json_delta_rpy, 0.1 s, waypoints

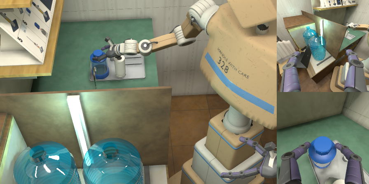R 296 -740 157, 40 -76 -52, -89 -46 0, 69, tips 0 -43 146, 0 43 146. L 337 249 477, 38 -83 -41, -91 -42 1, 126, tips 0 75 146, 0 -74 147. Base. Camera 896 595 1463, -35 -56 -75, -83 56 -3

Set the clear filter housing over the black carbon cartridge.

{"right": {"position": {"x": 0.8, "y": -1.6, "z": -1.8}, "rotation": {"roll": -0.2, "pitch": 0.4, "yaw": 0.5}, "thumb": {"thumb_x": 0.0, "thumb_y": -0.2, "thumb_z": 0.0}}, "left": {"position": {"x": -0.5, "y": 0.4, "z": 0.1}, "rotation": {"roll": 0.0, "pitch": -0.1, "yaw": 0.0}}, "base": {"forward": 0.5, "left": 0.5, "turn_left": 0.0}}
